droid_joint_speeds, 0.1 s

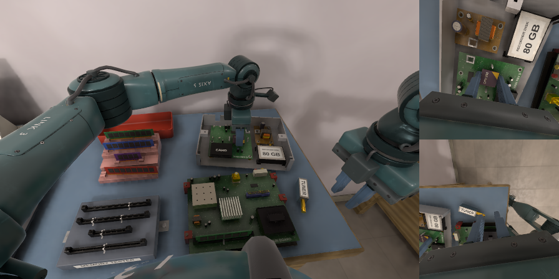R joints 120 51 -116 127 -76 78 -52, 353 -186 112, 0 0 -100, -85 -53 0, 24. L joints 84 12 -87 66 -94 85 -27, 550 31 34, 2 -7 -100, -99 -16 -1, 35. Torso joints 405. Base. Camera 107 19 437, 71 17 -69, 23 -97 0

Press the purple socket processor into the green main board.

[0.01, 0.01, 0.00, 0.03, 0.00, 0.00, 0.02, 0.78, 0.07, 0.03, 0.03, 0.08, 0.03, 0.07, 0.04, 0.77, 0.001, 0.000, 0.000, 0.00]
